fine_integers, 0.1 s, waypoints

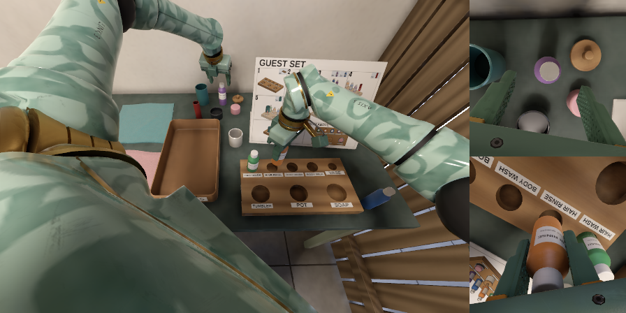R 442 149 943, -1 0 -100, -100 5 1, 34. L 588 549 948, 31 16 -94, 46 -89 0, 66. Base. Head 42 55. Camera 125 49 1350, 43 39 -82, 67 -74 0
44203,14947,94339,21669,-22673,-90,3440,58801,54867,94848,-29262,-7176,-5251,6637,0,0,0,7313,9551

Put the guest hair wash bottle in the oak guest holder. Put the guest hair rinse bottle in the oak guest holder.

43756,15589,91487,21003,-23239,-97,2964,58775,54762,94854,-29262,-7175,-5251,6637,4,-4,2,7313,9551
